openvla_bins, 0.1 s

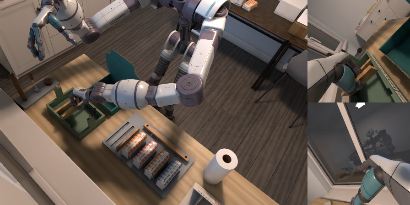R -363 -208 893, 50 85 15, -64 48 -60, 119, tips 21 -14 152, 30 130 154, 6 130 155. L -431 17 1336, -42 67 61, 74 64 -19, 7, tips 21 -44 152, 33 -72 154, 9 -72 154. Camera 1230, 11 -58 -81

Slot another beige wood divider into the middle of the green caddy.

128 128 128 128 128 128 255 128 128 128 128 128 128 128 128 128 126 128 130 123 134 123 0 128 128 128 128 128 128 128 128 128
